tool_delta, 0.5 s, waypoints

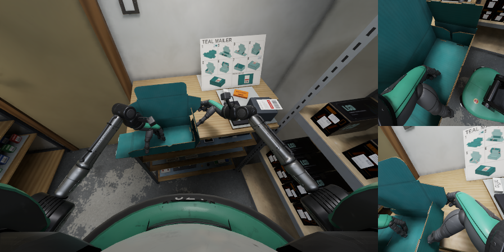R 40 470 403, -77 63 -8, -5 6 100, 96, tips 16 -8 124, 21 105 123, 4 102 125, -13 102 121, -28 102 104. L -156 545 287, 2 88 -47, -46 -41 -79, 96, tips 15 8 123, 21 -105 124, 4 -107 125, -13 -106 122, -28 -104 102. Base. Head 0 53. Camera 1409, 0 81 59, 100 0 0

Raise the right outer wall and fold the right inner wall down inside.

R499501500500500500500t500500501i500495502m500500500r500500500l500500500 L499500506497501501500t498499500i500499500m500501501r499494498l500500500 B500500500 E501500
